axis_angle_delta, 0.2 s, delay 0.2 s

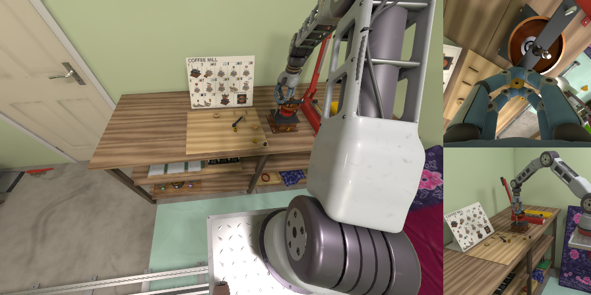R 821 -196 186, -1 0 -100, -81 -59 1, 0, tips 20 -4 145, 18 2 145, -18 3 146, -18 -2 145. Base. Head -6 54. Camera 195 183 672, 58 -6 -81, -10 -99 0

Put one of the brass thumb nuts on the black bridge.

position: 0.0 0.1 -0.1; rotation: -0.01 0.00 -1.00 38.3; gripper: 1.3; thumb: -0.1 -1.2 0.2; index: 0.0 1.4 0.2; middle: 0.0 1.3 0.1; ring: 0.0 -1.4 0.2
base: 0.0 0.0 0.0
head: -0.1 0.0
